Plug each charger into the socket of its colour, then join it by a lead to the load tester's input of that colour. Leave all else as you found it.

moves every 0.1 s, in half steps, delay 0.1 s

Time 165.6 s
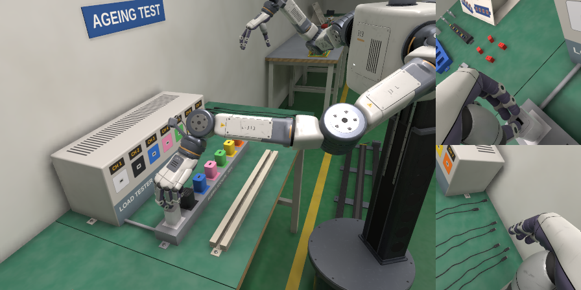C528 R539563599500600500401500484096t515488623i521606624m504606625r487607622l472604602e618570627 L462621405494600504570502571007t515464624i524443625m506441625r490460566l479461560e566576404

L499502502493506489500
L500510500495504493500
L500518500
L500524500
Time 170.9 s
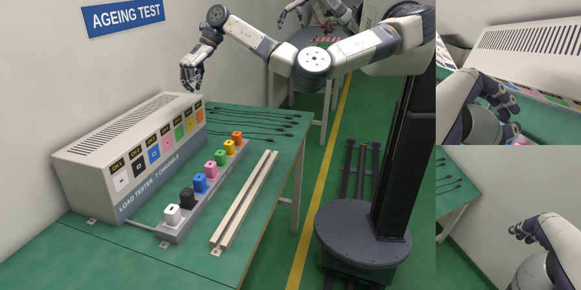C528 R597554669500600500401500516096t515488623i521606624m504606625r487607622l472604602e677561668 L477572496500600499591500541008t515465624i524442626m506442625r490460566l478461559e560554452

B489453450
B492462459
B495472470
B497484483
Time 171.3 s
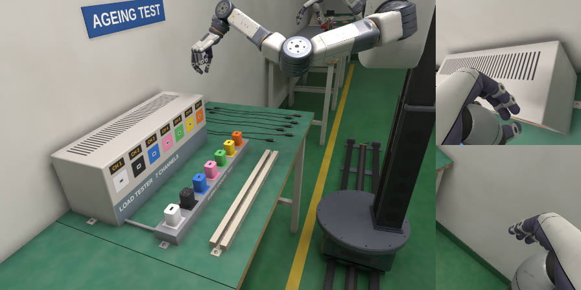C528 R625555696500600499405500530096t515488623i521606624m504606625r487607622l472604602e706561684 L482571542500600499596500528008t515465624i524442626m506442625r490460566l478461559e558554488

hold
hold
hold
R497500498
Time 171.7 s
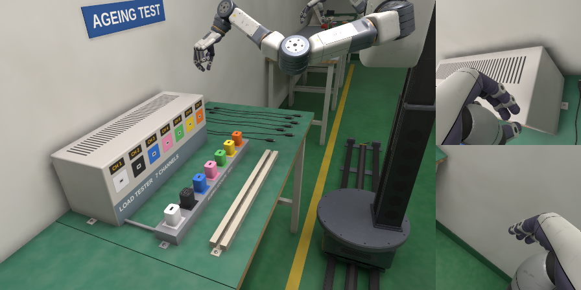C528 R629554698500600500405500532096t515488623i521606624m504606625r487607622l472604602e712561687 L483571547500600499596501526008t515465624i524442626m506442625r490460566l478461559e558554495

hold
hold
hold
hold
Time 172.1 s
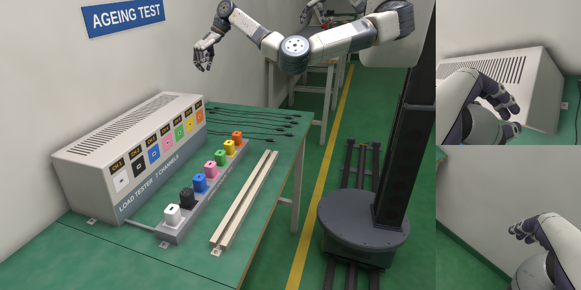C528 R629554698500600500405500532096t515488623i521606624m504606625r487607622l472604602e712561686 L483571547500600499596500526008t515465624i524442626m506442625r490460566l478461559e558554495

hold
hold
hold
hold
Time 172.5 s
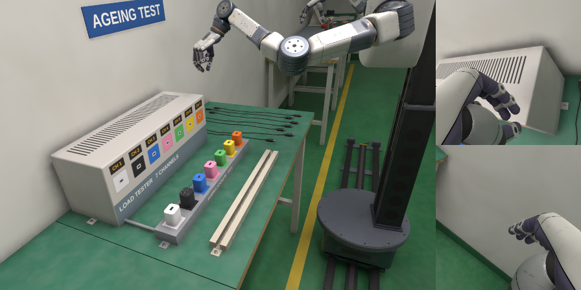C528 R629554698500600500405500532096t515488623i521606624m504606625r487607622l472604602e712561686 L483571547500600500596500526008t515465624i524442626m506442625r490460566l478461559e558554495

L502500501500496500500
L505502504503492500500e498488496
L511502506504484501500e498476486
L515504504507476501500e496466482
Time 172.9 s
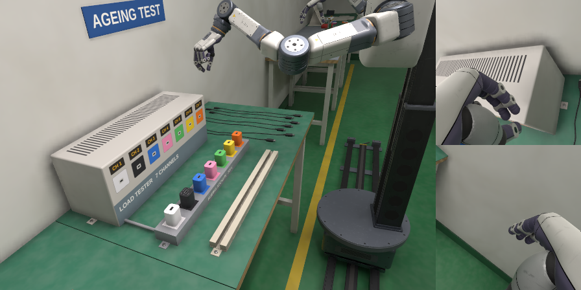C528 R629554698500600500405500532096t515488623i521606624m504606625r487607622l472604602e712561686 L483572548500600501595500530008t515465624i524442626m506442625r490460566l478461559e558553495

L520510498509466502500e495464483
L521516489510458500500e497456478
L523522477509452502500e498452476
L523528464507448501500e502450471
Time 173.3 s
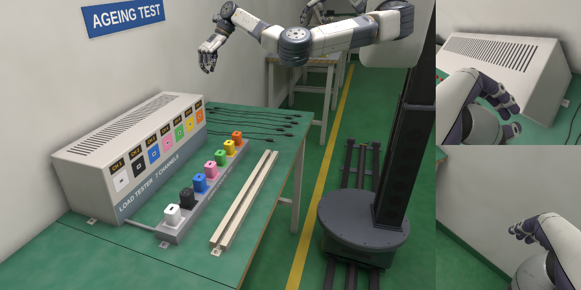C528 R629554698500600500405500532096t515488623i521606624m504606625r487607622l472604602e712561687 L487574547498600506586499551008t515465624i524442626m506442625r490460566l478461559e558546492

L524532453506446502500e501454476
L522530443503446502500e504456472
Re496502502 L520528439502448504500e506460477
Re496504502 L517524442499454504500e506468479
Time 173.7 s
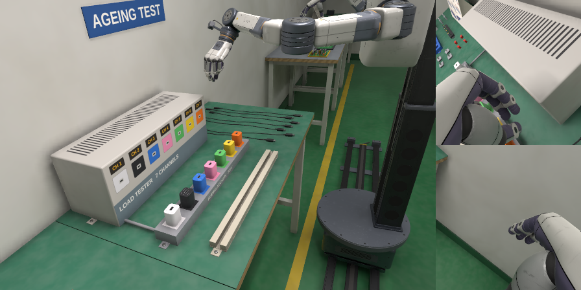C528 R629555698500600500405500532096t515488623i521606624m504606625r487607622l472604602e712561686 L491580537493599508562498578008t515465624i524442626m506442625r490460566l478461559e558537486

L514518453499462504500e506476482
L510512467499476502500e504486488
L505506484499488502500e502490497
Re502500501
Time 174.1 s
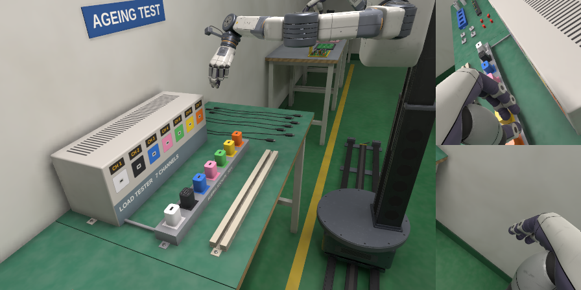C528 R629554698500600500405500532096t515488623i521606624m504606625r487607622l472604602e712561686 L494583529489599505543500590008t515465624i524442626m506442625r490460566l478461559e559532482

L500502500
hold
L501502498
hold
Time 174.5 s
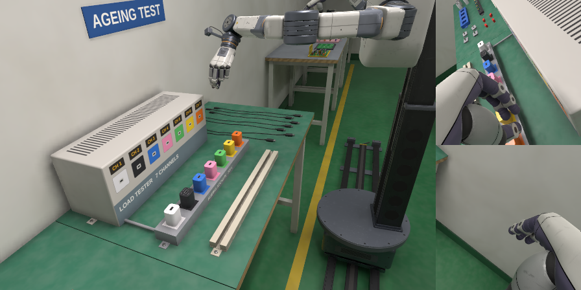C528 R629554698500600500405500532096t515488623i521606624m504606625r487607622l472604602e712561686 L494583529489599505542500591008t515465624i524442626m506442625r490460566l478461559e559531482

hold
Lt500502501i500497501m500501499
Lt500513502i500484503m499509492
Lt500529502i498468502m499517474
Lt500540499i495461498m500515458
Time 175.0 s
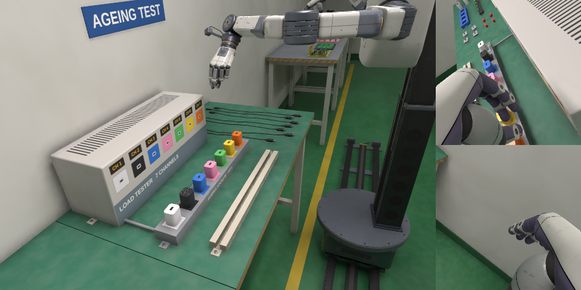C528 R629554698500600500405500532096t515488623i521606624m504606625r487607622l472604602e712561686 L494583529489599505542500591016t515471626i524433628m506447620r490460566l478461559e559531482

Lt500536496i495468495m501507462
Li494482496m501498475
Li495492498
hold
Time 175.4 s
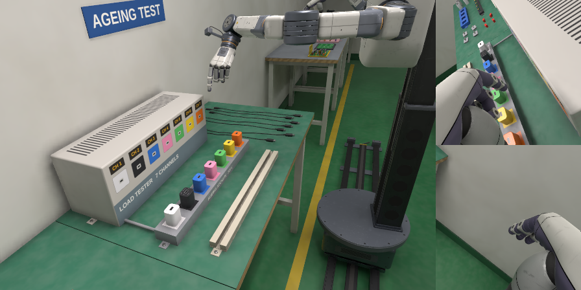C528 R629554698500600500405500532096t515488623i521606624m504606625r487607622l472604602e712561686 L494583529489599505542500591069t515510623i517395624m506457577r490460566l478461559e559531482

Li499500500
hold
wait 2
R500502500
R499506502497500500500
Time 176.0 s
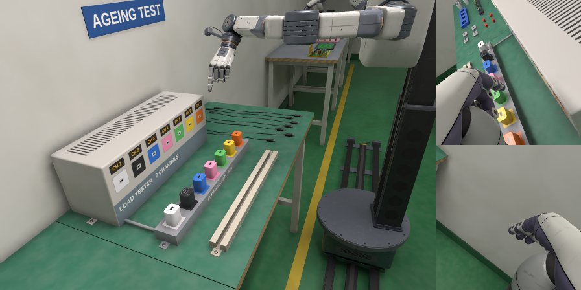C528 R629554698500600500405500532096t515488623i521606624m504606625r487607622l472604602e712561686 L494583529489599505542500591071t515512623i515394624m506456575r490460566l478461559e559531482

R496512502
R493520502494500501500e495516496
R490528500492498501500e491522495
R487534500488498503500e491530493
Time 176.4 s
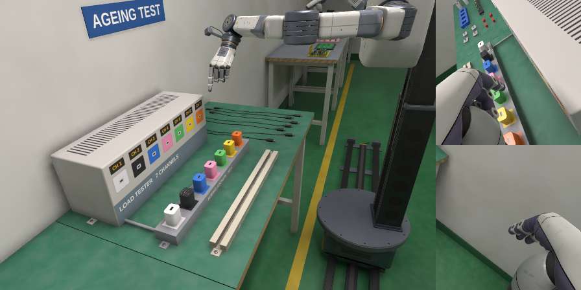C528 R628556698500600498405500532096t515488623i521606624m504606625r487607622l472604602e712562686 L494583529489599505542500591071t515512623i515394624m506456575r490460566l478461559e559531482

R483542499486496502500e489534491
R477550497485496503500e486540489
R469558494482494504500e480544487
R461564488479494504500e477548484
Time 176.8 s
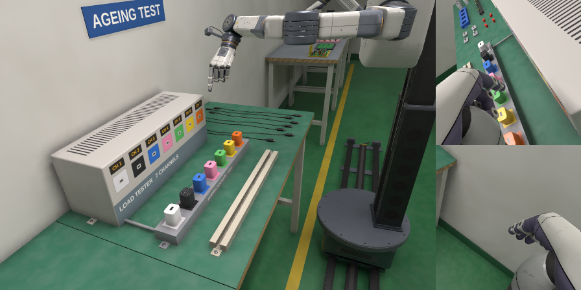C528 R625564698499599489404502529096t515488623i521606624m504606625r487607622l472604602e710569684 L494583529489599505542500591071t515512623i515394624m506456575r490460566l478461559e559531482

R455568480479492504500e470552484
R447574471478488506500e464556482
R437576461478486506500e456558481
R428576449477484507500e449558478
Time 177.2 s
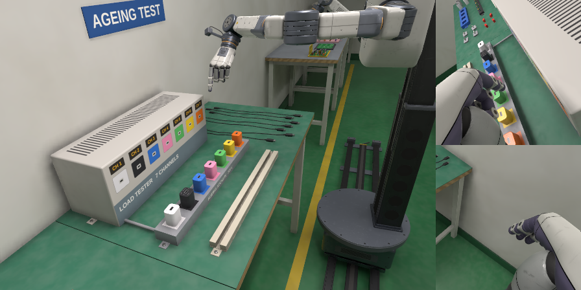C528 R616578693497597474403503524096t515488623i521606624m504606625r487607622l472604602e704579681 L494583529489599505542500591071t515512623i515394624m506456575r490460566l478461559e559531482

R419574434477482507500e440558476
R410572420477478507500e431556474
R402566405479474507500e421552474
R397558391481472508500e415546472
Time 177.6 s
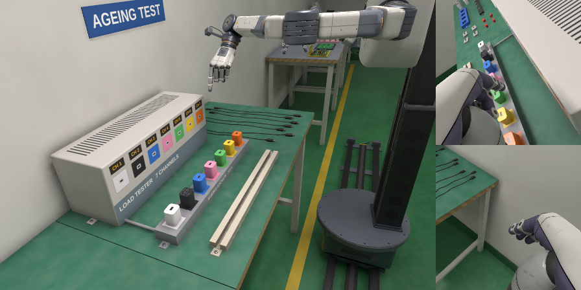C528 R601592681498591459401502510096t515488623i521606624m504606625r487607622l472604602e693590677 L494583529489599505542500591071t515512623i515394624m506456575r490460566l478461559e559531482

R395550377484468508500
R395540365485466509500
R398530351490464510500e399526467
R405520342493462509500e399518467
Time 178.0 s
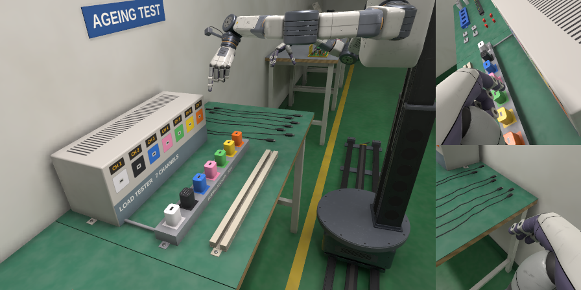C528 R581602657504586449401498489096t515488623i521606624m504606625r487607622l472604602e675598672 L494583529489599505542500591071t515512623i515394624m506456575r490460566l478461559e559531482

R413514335497460510500e397508465
R424508331499460512500e397502463
R434502331503460512500e400492462
R448498332506460512500e400486462
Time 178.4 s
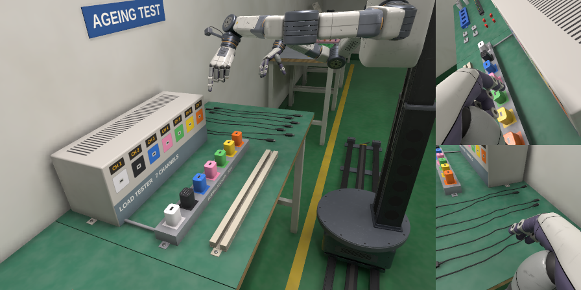C528 R564605625512585448408491463096t515488623i521606624m504606625r487607622l472604602e654600665 L494583529489599505542500591071t515512623i515394624m506456575r490460566l478461559e559531482

R461496340510460513500e404478463
R472498348513462513500e410474463
R481500358516464512500e416468462
R490504373517466514500e424464464
